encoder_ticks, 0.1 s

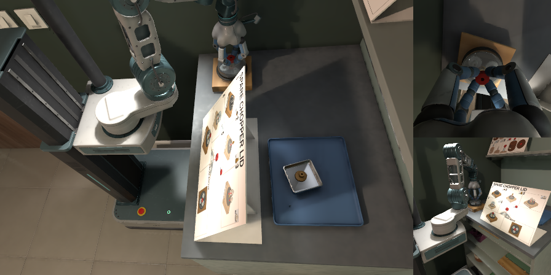R joints -23 -11 -4 125 0 59 152, 448 220 102, 0 0 -100, -48 -87 0, 23, tips 0 -21 157, 22 0 156, 0 21 157, -20 0 157. Torso joints 575. Base. Camera 495 -516 828, -14 48 -86, 99 5 -13
1788,1925,2004,3471,2050,2717,3783,23,0,-21,157,22,0,156,0,21,157,-20,0,157,575,0,0,2048

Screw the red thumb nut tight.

1789,1924,2003,3470,2050,2719,3778,8,0,-18,156,18,0,154,0,16,155,-15,0,155,575,0,0,2048
